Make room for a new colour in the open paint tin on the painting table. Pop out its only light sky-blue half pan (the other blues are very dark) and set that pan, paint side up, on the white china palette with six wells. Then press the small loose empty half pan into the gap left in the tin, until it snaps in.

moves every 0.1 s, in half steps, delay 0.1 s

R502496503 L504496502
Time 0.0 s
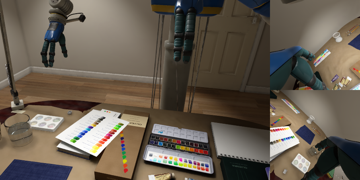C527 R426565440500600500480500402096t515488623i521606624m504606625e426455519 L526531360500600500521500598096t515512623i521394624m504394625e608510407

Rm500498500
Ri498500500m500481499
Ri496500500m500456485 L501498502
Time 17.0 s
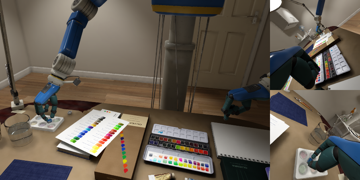C527 R417617422500600500435500424002t515534624i516560626m506543574e440520508 L579594387474597498596526506000t521456580i518452625m507456575e666514437

R545470571500444500500
R551492581502436499500
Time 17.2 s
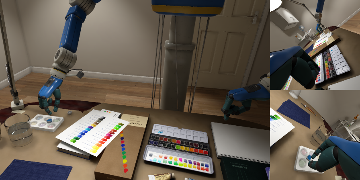C527 R421614428499600500450500414002t515534624i516560626m506543574e436514514 L579594388474597498596526506000t521456580i518452625m507456575e666514437

R552508578502438499500
R541516562500452500500
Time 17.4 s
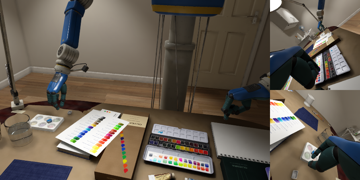C527 R426615436499600501470500405002t515534624i516560626m506543574e434509518 L579594388474597498596526506000t521456580i518452625m507456575e666514437

R526512538499470498500
R513506518
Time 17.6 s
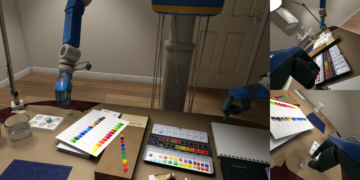C527 R429617440500600500481500402002t515534624i516560626m506543574e434507520 L579594388474597498596526506000t521456580i518452625m507456575e666514437

hold
R501498502500500500500
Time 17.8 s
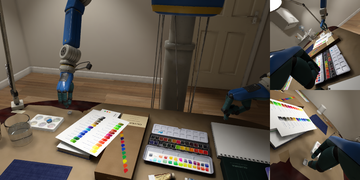C527 R429617441500600500483500402002t515534624i516560626m506543574e434507520 L579594388474597498596526506000t521456580i518452625m507456575e666514437

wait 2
R503510501
R504520499
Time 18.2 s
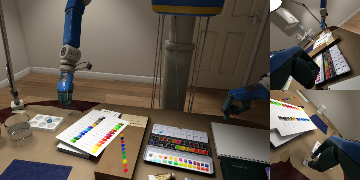C527 R429617441500600500483500402002t515534624i516560626m506543574e434508520 L579594388474597498596526506000t521456580i518452625m507456575e666514437

R506526498
R505522497
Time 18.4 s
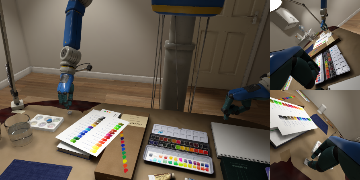C527 R429620441500600500483500402002t515534624i516560626m506543574e435510519 L579594388474597498596526506000t521456580i518452625m507456575e666514437

R504518499
R503512501
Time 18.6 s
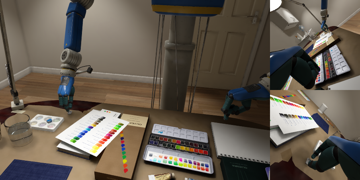C527 R430622440500600500483500402002t515534624i516560626m506543574e436512518 L579594388474597498596526506000t521456580i518452625m507456575e666514437

R501508502
R499504503500500500500
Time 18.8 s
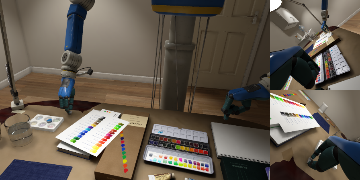C527 R430624440500600500483500402002t515534624i516560626m506543574e437513518 L579594388474597498596526506000t521456580i518452625m507456575e666514437

R501500502
hold
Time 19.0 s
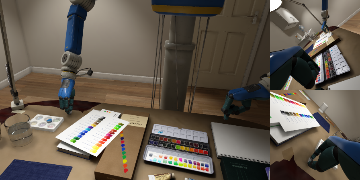C527 R430624440500600500483500402002t515534624i516560626m506543574e437513518 L579594388474597498596526506000t521456580i518452625m507456575e666514437

hold
R501500502t500504500i500499499
hold
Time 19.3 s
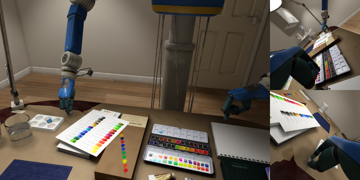C527 R430624440500600500483500402001t515535624i516559626m506543574e437513518 L579594388474597498596526506000t521456580i518452625m507456575e666514437

Rt500504500i500499500
Rt500505500i499501500
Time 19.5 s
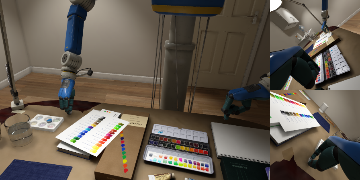C527 R430624440500600500483500402000t515537624i516559625m506543574e437513518 L579594388474597498596526506000t521456580i518452625m507456575e666514437

hold
Rt500504500i500501500
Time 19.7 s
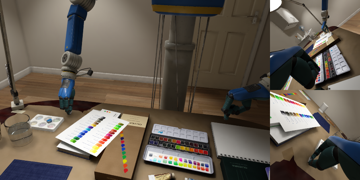C527 R430624440500600500483500402000t515539624i516560625m506543574e437513518 L579594388474597498596526506000t521456580i518452625m507456575e666514437

Rt501503499i501496499
Rt501509497i501490497m500500498
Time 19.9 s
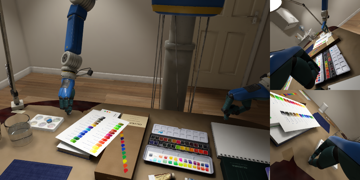C527 R430624440500600500483500402000t515541624i516559625m506543574e437513518 L579594388474597498596526506000t521456580i518452625m507456575e666514437

Rt502514494i503484494m500500497
R499498503t502516493i503482493m500500497
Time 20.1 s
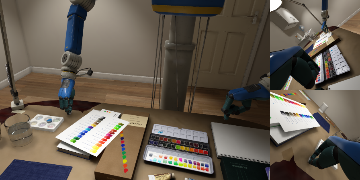C527 R430624440500600500483500402000t515541624i516558625m506544573e437513518 L579594388474597498596526506000t521456580i518452625m507456575e666514437

R501492504m500500497
R506476501m500500497
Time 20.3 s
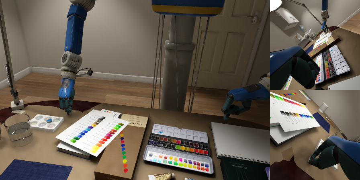C527 R430624440500600500483500402000t515541624i516558625m506544571e437513518 L579594388474597498596526506000t521456580i518452625m507456575e666514437

R511456495m500500497
R530442484500502500500m500500497
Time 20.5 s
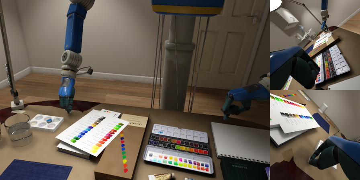C527 R431620440500600500483500402000t514541624i516557625m506544569e435510519 L579594388474597498596526506000t521456580i518452625m507456575e666514437

R558438474500504500500e489476505
R581446463500506500500m500500497
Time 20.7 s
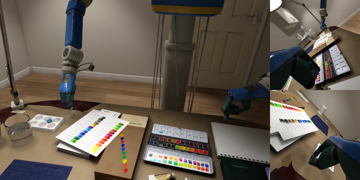C527 R436615438500600500481500402000t514541624i516557625m506544568e434508520 L579594388474597498596526506000t521456580i518452625m507456575e666514437

R591458456500506500500
R599474453500506500500
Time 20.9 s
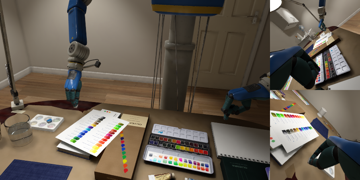C527 R444610433500600500479500402000t514541624i516557625m507544566e435509520 L579594388474597498596526506000t521456580i518452625m507456575e666514437

R601484452500506500500m500500497
R599490453499506498500
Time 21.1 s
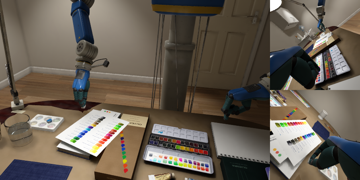C527 R454609428500600501477500403000t514541624i516557625m507544565e438514518 L579594388474597498596526506000t521456580i518452625m507456575e666514437

R601494452499506498500e537560465
R601496452501506497500m500501499
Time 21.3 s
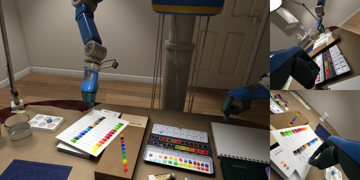C527 R464608423501600500475500403000t514541624i516557625m507544563e441520515 L579594388474597498596526506000t521456580i518452625m507456575e666514437

R598498452501506494500
R598496452503504491500
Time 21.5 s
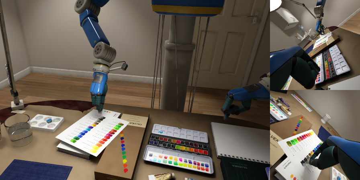C527 R474608418502600501473501404000t514541624i516557625m507545563e445526511 L579594388474597498596526506000t521456580i518452625m507456575e666514437

R596498453504504488500
R596496453503504486500
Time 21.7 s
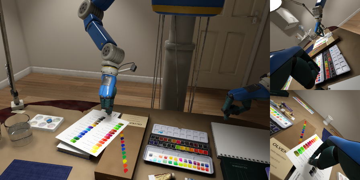C527 R483608413506600502472504404000t514541624i516557625m507545563e450531506 L579594388474597498596526506000t521456580i518452625m507456575e666514437

R596498453503504483500e544534445
R598500452504502481500
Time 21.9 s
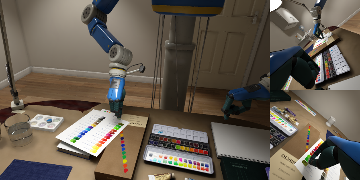C527 R493608408512599503471506405000t514541624i516557625m507545563e455534501 L579594388474597498596526506000t521456580i518452625m507456575e666514437

R593504452504502478500
R595510454504502478500
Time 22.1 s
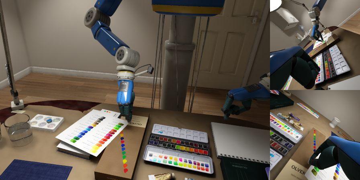C527 R503609403519598504470510405000t514541624i516557625m507545563e459537495 L579594388474597498596526506000t521456580i518452625m507456575e666514437

R595514454504504478500
R587520457504502481500
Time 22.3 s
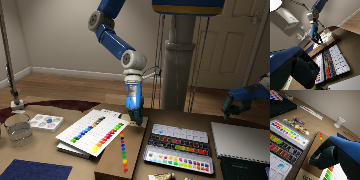C527 R513610398526596505470513405000t514541624i516557625m507545563e465540489 L579594388474597498596526506000t521456580i518452625m507456575e666514437

R573524464503502483500
R552522473502502489500e536508460
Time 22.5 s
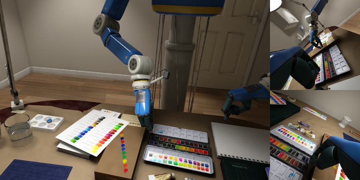C527 R521613394532595507471517406000t514541624i516557625m507545563e471542485 L579594388474597498596526506000t521456580i518452625m507456575e666514437

R536516482502502492500
R520510491501500494500
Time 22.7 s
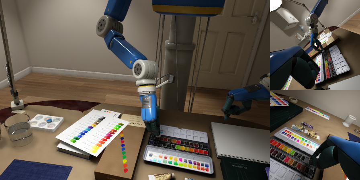C527 R525615392535593507471518406000t514541624i516557625m507545563e474542481 L580594388474597498596526506000t521456580i518452625m507456575e666514437

hold
R501498502
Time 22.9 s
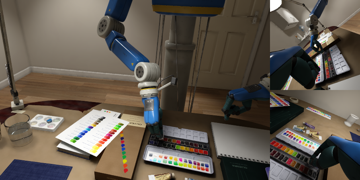C527 R526616392536593508471519406000t514541624i516557625m507545563e474542481 L579594387474597498596526506000t521456580i518452625m507456575e666514437

hold
hold
hold
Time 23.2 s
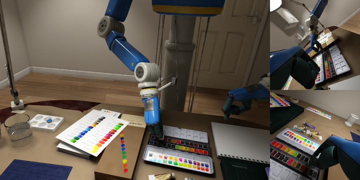C527 R526616392536593508471519406000t514541624i516557625m507545563e474542480 L579594388474597498596526506000t521456580i518452625m507456575e666514437

hold
R497498502
hold
R497498502
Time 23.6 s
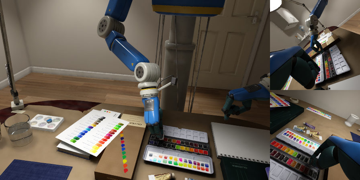C527 R526616392536593508471519406000t514541624i516557625m507545563e474542481 L579594388474597498596526506000t521456580i518452625m507456575e666514437

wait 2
R498500501
R497504499500502500500
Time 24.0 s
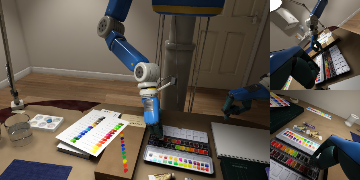C527 R526616392536593508471519406000t514541624i516557625m507545563e474542481 L579594388474597498596526506000t521456580i518452625m507456575e666514437

R497508499501504502500
R497508499501504502500
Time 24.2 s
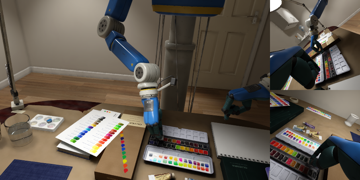C527 R526617391536593507470519406000t514541624i516557625m507545563e475542480 L579594388474597498596526506000t521456580i518452625m507456575e666514437

R499508498501504502500
R498510497
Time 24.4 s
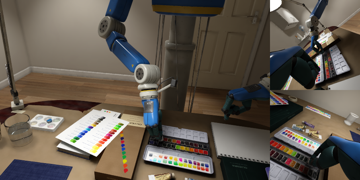C527 R526618391536593507469519407000t514541624i516557625m507545563e476543480 L579594388474597498596526506000t521456580i518452625m507456575e666514437

R497510499499504503500
R497508499
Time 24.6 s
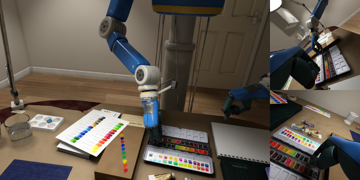C527 R525619391535593507468519407000t514541624i516557625m507545563e477543480 L579594388474597498596526506000t521456580i518452625m507456575e666514437

R498508501
R498506501
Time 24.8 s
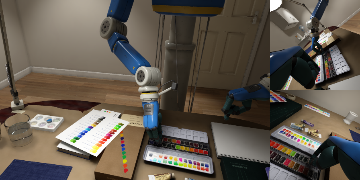C527 R525620391534594507466519408000t514541624i516557625m507545563e478543479 L579594388474597498596526506000t521456580i518452625m507456575e666514437

R497504502501500502500
R497502502502500506500
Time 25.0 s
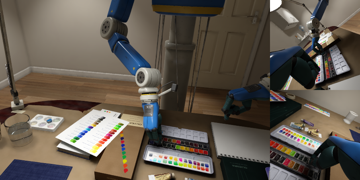C527 R525621390534594507466519408000t514541624i516557625m507545563e478543479 L579594388474597498596526506000t521456580i518452625m507456575e666514437

R500502500504500512500
R504500499504500519500
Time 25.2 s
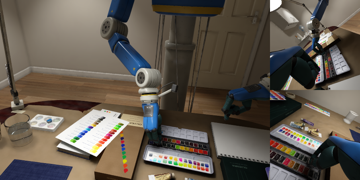C527 R525621390532594508466519408000t514540624i516557625m507545563e479543478 L579594388474597498596526506000t521456580i518452625m507456575e666514437

R505498497502500520500
R506498498498502521500
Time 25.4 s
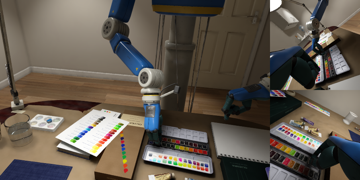C527 R525622390525596509465518408000t514541624i516557625m507545563e481543477 L579594388474597498596526506000t521456580i518452625m507456575e666514437

R506500501492502523500
R506502505487502524500
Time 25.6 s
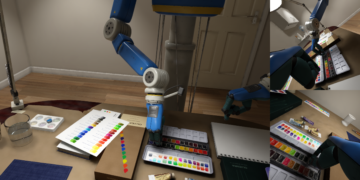C527 R526622390518598508463514408000t514541624i516557625m507545563e484544477 L579594388474597498596526506000t521456580i518452625m507456575e666514437

R506502508486502522500
R506504508487500516500
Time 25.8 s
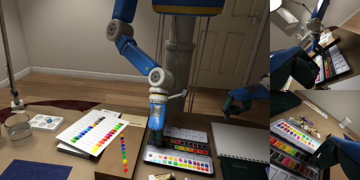C527 R526623390510599503461507408000t514541624i516557625m507545563e486545478 L579594388474597498596526506000t521456580i518452625m507456575e666514437

R503506505491500508500
R501508502
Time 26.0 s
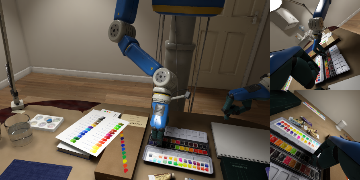C527 R526623390505600499461501408000t514541624i516557625m507545563e488545478 L580594388474597498596526506000t521456580i518452625m507456575e666514437

R499510503
R498498501
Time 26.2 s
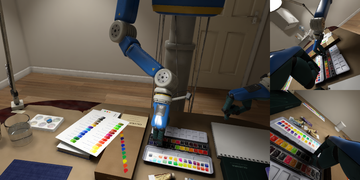C527 R527623390504600498461500408000t514541624i516557625m507545563e488545478 L579594388474597498596526506000t521456580i518452625m507456575e666514437

hold
hold
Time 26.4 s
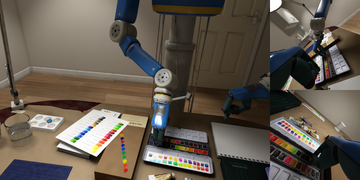C527 R527623390504600498461500408000t514541624i516557625m507545563e488546478 L579594388474597498596526506000t521456580i518452625m507456575e666514437

R498498501
hold
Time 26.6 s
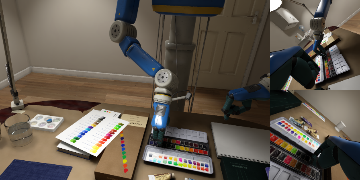C527 R527623390504600498461500408000t514541624i516557625m507545563e488546478 L579594388474597498596526506000t521456580i518452625m507456575e666514437

hold
R498500504
Ri503484494
Rt502511496i502488496m500500502
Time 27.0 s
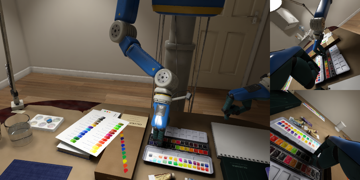C527 R527623390505600498461500408000t514541624i516557625m507545563e488546478 L579594388474597498596526506000t521456580i518452625m507456575e666514437

Rt501500499i500497499m500500504
Rt501493500i499503500m500497508
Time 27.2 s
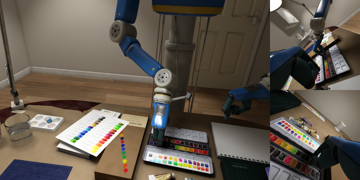C527 R527623390504600498461500408000t514541624i516557625m507545564e488546478 L579594388474597498596526506000t521456580i518452625m507456575e666514437

Rt501492500i499504500m500499509
Rt501491501i499505501
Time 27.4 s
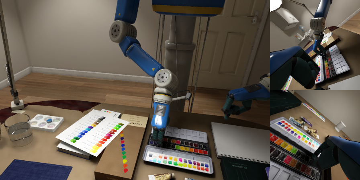C527 R527624390504600498461500408000t515538623i516557625m507543569e488546478 L579594388474597498596526506000t521456580i518452625m507456575e666514437

Rt500493501
R498490501t500498501i500503501m499500502
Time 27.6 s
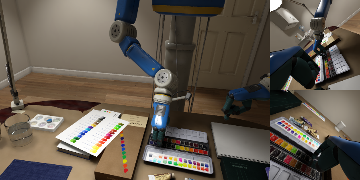C527 R527624390504600498461500408004t515533624i516560625m507543573e488546479 L579594388474597498596526506000t521456580i518452625m507456575e666514437

R498480501
R498470501
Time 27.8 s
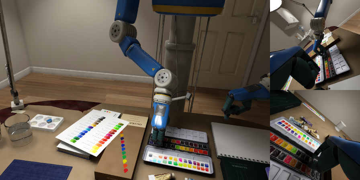C527 R526623390504600499461500408006t515532624i516562626m506543574e487546479 L579594388474597498596526506000t521456580i518452625m507456575e666514437

R498462504t500495500i499505500
R487446514t500484500i499516500
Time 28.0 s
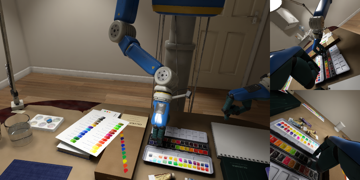C527 R526620390505600498461500408006t515532625i516562626m506543575e486546480 L579594388474597498596526506000t521456580i518452625m507456575e666514437

R474432525
R460430537
